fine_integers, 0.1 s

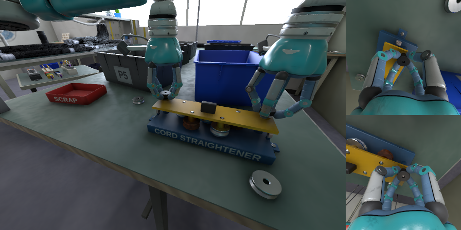R 443 -64 79, 0 1 -100, -40 -92 -1, 21, tips 0 -17 123, 17 0 122, 0 17 122, -17 0 122. L 444 166 79, 0 -1 -100, 37 93 -1, 21, tips 0 17 122, 17 0 122, 0 -17 123, -17 0 122. Base. Head 22 32. Camera 161 33 211, 78 31 -54, 37 -93 0
44334,-6402,7923,-30690,6379,97,2064,0,-1702,12277,1728,0,12196,0,1702,12191,-1682,0,12234,44403,16574,7904,-5984,-30839,195,2068,0,1735,12205,1697,0,12202,0,-1673,12252,-1727,0,12229,0,0,0,3784,5660

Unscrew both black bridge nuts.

44418,-6401,8082,-30575,6915,109,836,0,-1707,12278,1731,0,12198,0,1706,12193,-1689,0,12238,44392,16537,8063,-6452,-30734,198,1690,0,1742,12206,1703,0,12207,0,-1677,12257,-1731,0,12232,-11,0,0,3780,5659
